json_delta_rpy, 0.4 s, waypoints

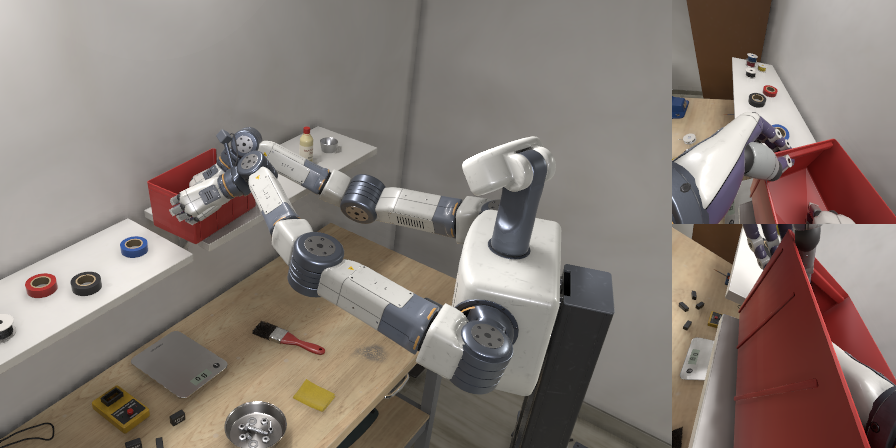R 793 -192 410, 10 -6 -99, 75 67 4, 5, tips 18 32 106, 18 61 108, 6 43 66, -10 40 58, -21 39 53. L 799 -69 513, 73 -34 -59, -39 -92 5, 0, tips 16 -39 124, 21 -51 125, 4 -51 125, -12 -50 122, -28 -48 109. Base. Camera 94 1124 1327, 22 -82 -54, -96 -29 5

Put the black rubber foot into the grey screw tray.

{"right": {"position": {"x": -1.2, "y": -0.7, "z": 43.0}, "rotation": {"roll": 0.0, "pitch": -2.2, "yaw": 0.5}, "grip": 0.00, "thumb": {"thumb_x": 0.6, "thumb_y": 3.0, "thumb_z": -2.0}, "index": {"index_x": 1.0, "index_y": -7.1, "index_z": -3.0}, "middle": {"middle_x": 0.0, "middle_y": 1.0, "middle_z": -3.0}, "ring": {"ring_x": -1.0, "ring_y": 1.6, "ring_z": -1.5}, "little": {"little_x": 0.2, "little_y": 0.7, "little_z": -0.9}}, "left": {"position": {"x": 0.5, "y": -0.1, "z": 0.2}, "rotation": {"roll": -0.2, "pitch": 0.2, "yaw": 0.0}, "thumb": {"thumb_x": 5.8, "thumb_y": -40.2, "thumb_z": -24.2}, "index": {"index_x": -2.3, "index_y": 22.7, "index_z": -12.2}, "middle": {"middle_x": 1.1, "middle_y": 11.5, "middle_z": -5.9}, "ring": {"ring_x": 1.0, "ring_y": 7.2, "ring_z": -3.3}, "little": {"little_x": 0.8, "little_y": 1.0, "little_z": -0.4}}}
